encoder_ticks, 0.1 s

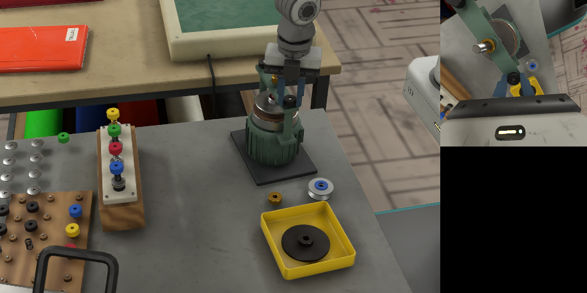R joints -13 22 107 0 52 125, 544 113 215, 0 0 -100, -93 37 0, 27. Torso joints 488. Base. Camera 920 1184 1020, -16 -75 -64, -98 21 0
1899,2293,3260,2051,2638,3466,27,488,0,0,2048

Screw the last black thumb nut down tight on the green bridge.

1901,2293,3260,2051,2637,3664,42,488,0,0,2048
